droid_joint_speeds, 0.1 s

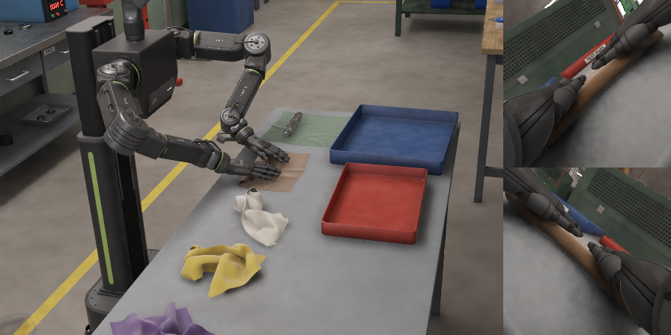R joints 80 61 -120 123 -11 -41 106, 480 -162 794, 30 23 -93, 90 26 35, 25, tips 48 86 63, 22 120 81, 3 129 85, -15 123 80, -34 103 72. L joints 89 14 -128 112 6 -65 125, 481 -53 794, 30 -23 -93, -90 27 -35, 25, tips 47 -87 63, 23 -120 82, 3 -129 86, -15 -122 82, -34 -103 72. Torso joints 657. Base. Camera 1103 -1980 1757, -30 86 -43, 95 30 -5

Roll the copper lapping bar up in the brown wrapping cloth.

[0.02, -0.06, 0.02, -0.10, 0.05, 0.04, 0.00, 0.68, 0.000, 0.000, 0.000, 0.000, 0.000, 0.000, 0.000, 0.000, 0.000, 0.000, 0.000, 0.000, 0.000, 0.000, 0.000, -0.14, 0.10, 0.15, -0.10, -0.04, 0.08, -0.19, 0.68, 0.000, 0.000, 0.000, 0.000, 0.000, 0.000, 0.000, 0.000, 0.000, 0.000, 0.000, 0.000, 0.000, 0.000, 0.000, 0.002, 0.000, 0.000, 0.00]
